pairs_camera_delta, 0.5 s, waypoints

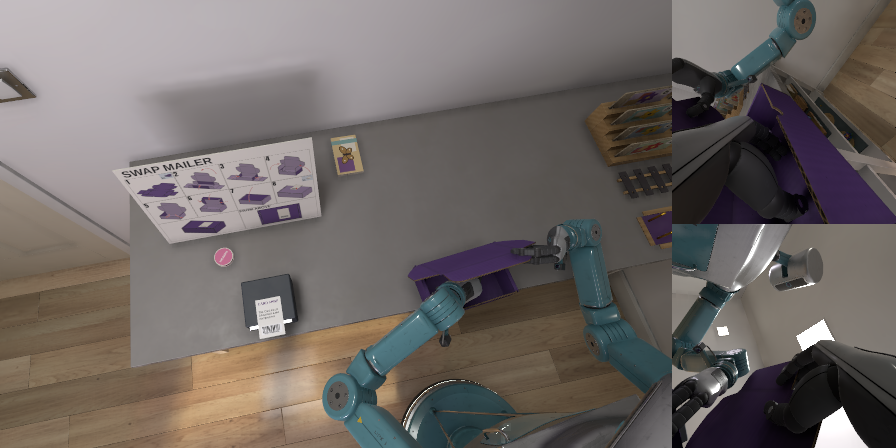R 403 67 882, -99 8 11, -10 15 -98, 28, tips 18 29 123, 21 70 125, 3 73 125. L 303 160 1006, -10 2 99, -94 32 -10, 59, tips 12 -11 124, 18 -85 125, 4 -86 125. Base. Camera 1812, 0 -36 -93

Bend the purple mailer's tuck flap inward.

R: position x=+0 y=-8 z=-3 rotation rx=-3.2 ry=+1.1 rz=-0.7 grip=+9 thumb thumb_x=-3 thumb_y=-8 thumb_z=+1 index index_x=+0 index_y=+3 index_z=+1 middle middle_x=+1 middle_y=+1 middle_z=+0 | L: position x=-2 y=+6 z=+11 rotation rx=-1.4 ry=-0.9 rz=+0.5 grip=+3 thumb thumb_x=+3 thumb_y=+2 thumb_z=+0 index index_x=+3 index_y=+0 index_z=+0 middle middle_x=+0 middle_y=+0 middle_z=+0 | base forward=+0 left=+0 turn_left=+0.0
